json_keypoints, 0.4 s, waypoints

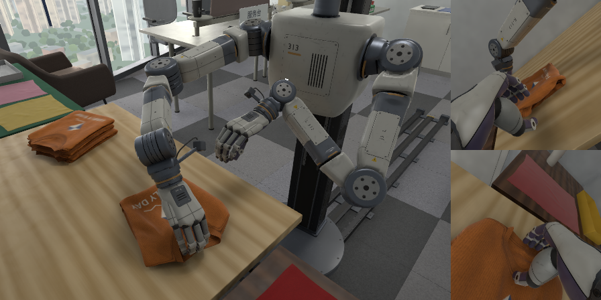R 631 -15 824, -1 -5 -100, 25 97 -5, 58, tips 15 10 124, 21 83 125, 4 83 125, -13 84 121, -28 86 109. L 414 -71 907, 41 -11 -91, -88 23 -42, 44, tips 14 -17 124, 21 -76 125, 4 -76 125, -13 -77 122, -28 -78 109. Base. Camera 978 353 1387, -66 -51 -55, -61 79 0
{"right": {"points": [632.5, -8.4, 943.8, 621.5, -52.4, 826.1, 640.6, 22.9, 821.8], "thumb": [14.6, 10.5, 124.3], "index": [21.2, 83.4, 125.3], "middle": [4.4, 83.1, 125.1], "ring": [-12.8, 83.8, 121.3], "little": [-27.9, 85.9, 109.4]}, "left": {"points": [364.5, -58.1, 1015.3, 385.7, -63.7, 893.1, 441.6, -78.1, 920.1], "thumb": [14.5, -17.2, 124.2], "index": [21.1, -75.8, 125.0], "middle": [4.2, -76.2, 125.3], "ring": [-12.6, -76.5, 121.7], "little": [-27.7, -78.4, 109.1]}, "base": [0.0, 0.0, 0.000]}

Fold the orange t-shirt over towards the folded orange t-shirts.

{"right": {"points": [632.5, -8.4, 937.8, 621.4, -52.5, 820.1, 640.7, 23.1, 815.8], "thumb": [14.6, 10.2, 124.3], "index": [21.2, 82.7, 125.3], "middle": [4.4, 83.3, 125.1], "ring": [-12.7, 84.0, 121.3], "little": [-27.8, 85.9, 109.4]}, "left": {"points": [365.1, -57.8, 1014.3, 386.3, -63.7, 892.0, 442.3, -78.0, 919.1], "thumb": [14.7, -18.5, 124.2], "index": [21.0, -74.1, 125.0], "middle": [4.2, -76.3, 125.3], "ring": [-12.5, -76.0, 121.7], "little": [-27.6, -78.3, 109.1]}, "base": [0.0, 0.0, -0.001]}
